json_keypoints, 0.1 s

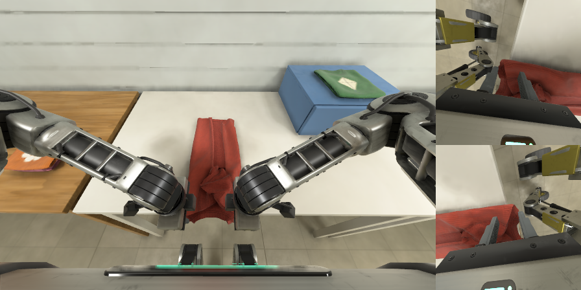R 228 -56 828, 7 7 -99, -100 2 -7, 42. L 228 93 827, 7 -7 -99, 100 0 7, 43. Base. Head 0 52. Camera 115 0 1276, 62 0 -78, 0 -100 0
{"right": {"points": [219.2, -64.7, 947.3, 259.0, -57.2, 830.2, 197.0, -55.8, 825.7]}, "left": {"points": [219.9, 101.5, 946.9, 259.8, 92.6, 829.7, 196.8, 92.9, 825.3]}, "base": [0.0, 0.0, 0.000], "head": [0.001, 0.900]}

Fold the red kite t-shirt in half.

{"right": {"points": [217.6, -63.5, 947.0, 257.3, -56.0, 829.8, 195.3, -54.6, 825.4]}, "left": {"points": [218.6, 101.0, 946.5, 258.4, 92.1, 829.3, 195.4, 92.5, 824.9]}}
